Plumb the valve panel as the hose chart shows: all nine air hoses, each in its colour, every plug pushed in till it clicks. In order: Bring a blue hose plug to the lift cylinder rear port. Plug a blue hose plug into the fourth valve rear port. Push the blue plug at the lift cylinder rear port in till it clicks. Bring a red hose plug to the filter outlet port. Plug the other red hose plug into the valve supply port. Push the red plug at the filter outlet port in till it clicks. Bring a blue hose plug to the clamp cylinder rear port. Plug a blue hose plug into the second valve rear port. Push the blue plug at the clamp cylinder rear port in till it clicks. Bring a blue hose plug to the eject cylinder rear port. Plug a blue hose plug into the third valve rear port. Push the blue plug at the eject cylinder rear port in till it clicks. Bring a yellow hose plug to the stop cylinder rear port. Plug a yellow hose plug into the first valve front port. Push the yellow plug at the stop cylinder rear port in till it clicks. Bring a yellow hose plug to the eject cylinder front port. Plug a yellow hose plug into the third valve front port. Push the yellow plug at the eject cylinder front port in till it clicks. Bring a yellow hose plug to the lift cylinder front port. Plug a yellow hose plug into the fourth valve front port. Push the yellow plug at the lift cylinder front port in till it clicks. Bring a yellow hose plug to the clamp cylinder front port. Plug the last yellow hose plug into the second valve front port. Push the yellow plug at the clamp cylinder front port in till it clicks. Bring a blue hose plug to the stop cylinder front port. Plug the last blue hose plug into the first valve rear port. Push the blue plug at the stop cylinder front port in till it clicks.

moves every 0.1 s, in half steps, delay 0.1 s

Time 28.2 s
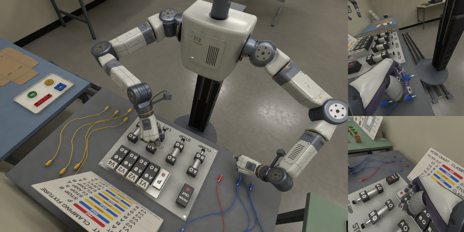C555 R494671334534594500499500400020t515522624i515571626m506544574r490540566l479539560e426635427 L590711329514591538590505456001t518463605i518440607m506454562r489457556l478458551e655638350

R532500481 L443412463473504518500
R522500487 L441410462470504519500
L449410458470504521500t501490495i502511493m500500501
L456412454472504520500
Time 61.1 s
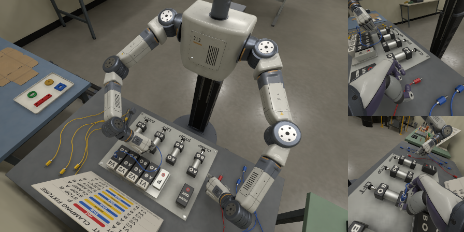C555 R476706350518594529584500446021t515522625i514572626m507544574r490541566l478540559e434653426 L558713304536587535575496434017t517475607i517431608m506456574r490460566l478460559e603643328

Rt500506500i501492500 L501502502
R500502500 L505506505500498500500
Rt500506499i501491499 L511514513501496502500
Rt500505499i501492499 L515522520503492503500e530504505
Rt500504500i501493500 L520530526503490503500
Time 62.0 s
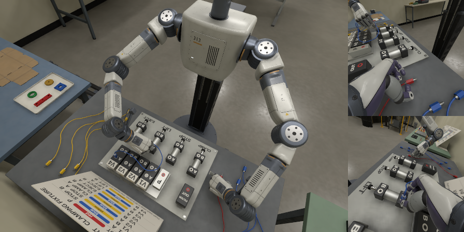C555 R476706349518594529584500446005t515531625i516558626m507544574r490541566l478540559e434653426 L563721311531587539580498440017t517475607i517431608m506456574r490460566l478460559e612646330

R500502500t502519494i504480492m500500497r500500498l501500498 L503528505
Rt503529488i506469485r500500497 L500522502
Rt504532486i506467483m500500497l501500497 L500516500
R500504502i504468483m500500497r500500497 L500510500
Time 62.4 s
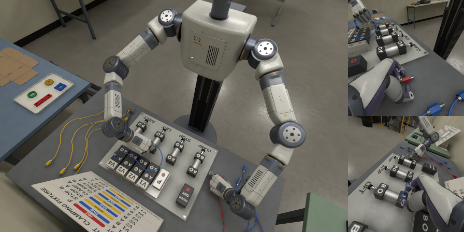C555 R476706349518594529584500446002t515534624i518556626m507544572r490541564l479540558e434653426 L564727312529587540581500442017t517475607i517431608m506456574r490460566l478460559e612649331

R498510501m500500497r500500497l500500498
R498516501t505531486m500500497r500500497l500500498 Lt499500500
R496522501m500500497r500500497l500500498
R495528503
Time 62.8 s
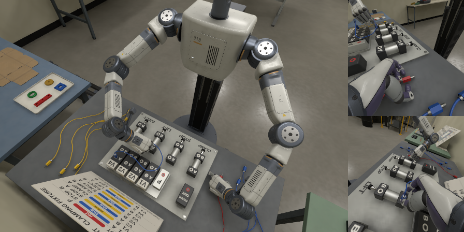C555 R476707350519594528584500446001t514534624i517556626m507544568r490540561l479540555e435653426 L564728312529587540581500442017t518476606i517431608m506456574r490460566l478460559e611650331

R495532505m500500497r500501497l500501498
R495534505 Li499500500
Rm500500497l500501498
R497522503m500501498r499501499
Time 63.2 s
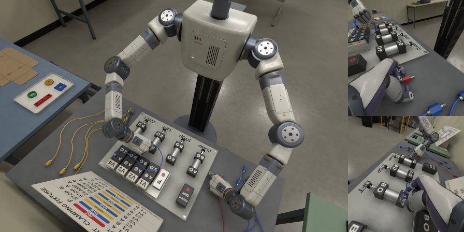C555 R476708349519594528584499446000t514535624i517556626m507544565r491541557l479541553e435654426 L564728312529587540581500442017t517475606i517431607m506456574r490460566l478460559e611650331

R499516504e498498501
R500514502
Rr500501499l500501499 Lt499500501
R497514503
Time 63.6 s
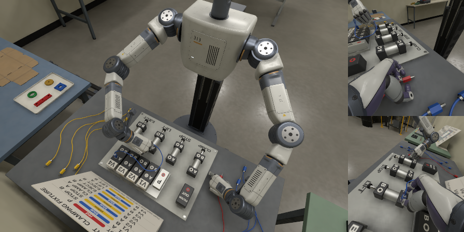C555 R476708349519594528584499446001t514534624i517556626m507545563r490542557l478541551e435653425 L564728312529587540581500442017t517475606i517431607m506456574r490460566l478460559e611650331

Li499500501
hold
R497512503r500501500 Lt500495500i500505500
R497508503t503521492i503478490m500500502r500499502l500499501
R498504501t502502498i500499497m500499507r500498506l501498505 Li501505500
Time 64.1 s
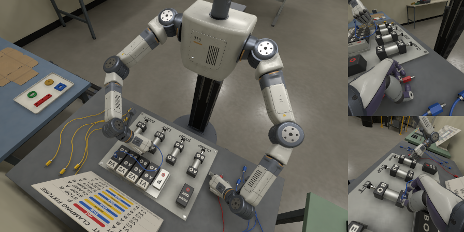C555 R476708349519594528584499446001t514535624i517556626m507545563r490543556l478542551e435653425 L564728312529587540581500442015t517475607i517432608m506456574r490460566l478460559e611650331

Rt501489500i498513499r500498508l500499506 Li501505500
R500502502t501487501i498515500m500499508r500499507l501498507
R499498498t500487501i497514500 Lt499498500i500505500
R498492493t500495501i498509500r500500502 Lt499497500i500505500
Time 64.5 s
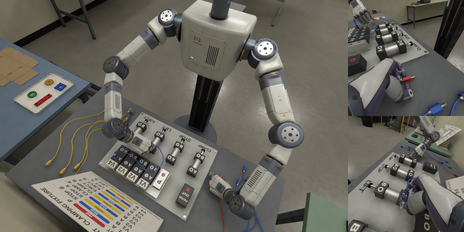C555 R475709350518594529584500446017t515524624i516570625m507543572r490540565l479539558e435653426 L564728312529587540581500442008t518470606i518439608m506456574r490460566l478460559e611650331

R493486486t500499500i499503500r500500501l500500501 Lt499496500
R490480483i500498500 Lt500496498i501504498
R488464481i501497500 Lt501487494i502512493m500500498r500500498l501500498
R488452481i501497500 Lt503478487i505520486m500500497r500500497
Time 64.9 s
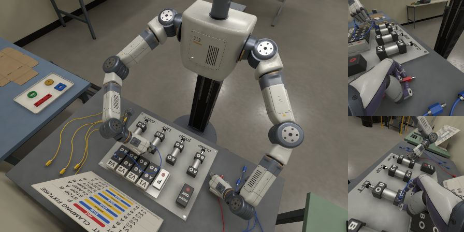C555 R474706348518594529584500446022t515522624i514574625m507543574r490540566l479539560e435652424 L564728312529587540581500442005t518468606i518441608m506456574r490460566l478460559e611650331

R490444483 L502498500t503476486i505522485m500500497r500500497l501499497
R493446488 L502492500m500500497r500500497
R496456493 L500484498m500500497r500500497l500500498
R497470495 L499472496498500501500t502480488i504518488m500500497r500500497l500500498
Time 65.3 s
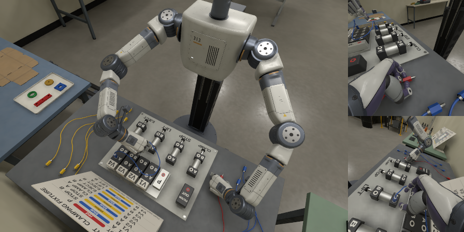C555 R472694344518594529584500446021t515522624i515572625m507543574r490540566l479539560e434648421 L564727312529587540581500442002t518467606i519443607m506456570r490460562l479460556e612649331

R500486498 L501456488495500505500t501484491i503515491m500500497r500500497l500500498
R502494499500502500500 L502442478490498508500t501489494i502511494m500500497r500499497l500499498e534462494
R504498499500504500500 L501426463483496510500m500500497r500499497l500499498e541452494
R502496499500506500500 L501416455478496513500m500500497l500499498e546450497
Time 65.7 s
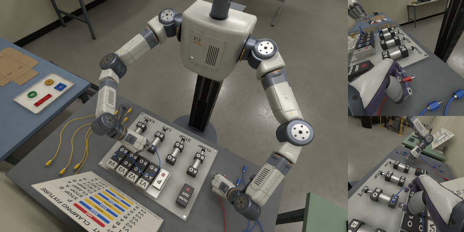C555 R472691344519594529584500446021t515522624i515571625m507543574r490540566l479539560e434646421 L564717309526590536582500442002t518467607i518443608m506456566r490459558l478459553e617645331

R505496497500508500500e493494504 L503408447473494516500e549452502
R507494496500510500500 L502406443473494518500m500499498r500499499l500499499e546452506
R510492494500512502500 L504404443470494519500
R510492494500514500500 L502404443470496519500
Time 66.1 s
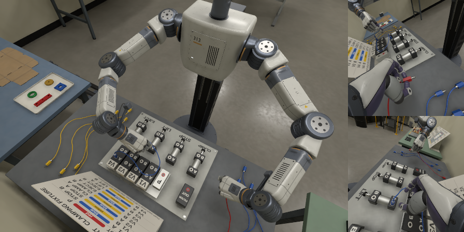C555 R473690343520594527581500441021t515522624i515571625m507543574r490540566l479539560e433645422 L564699297514597519584498446002t518467607i518443608m506456563r490459556l478458551e626635330

R510492494500516500500 L504404445470496519500r499498499
R512490493500518500500 L501404447470494519500
R515490491500518500500 L504404452468494519500
R515490491500518500500 L504402453468494521500e535466515
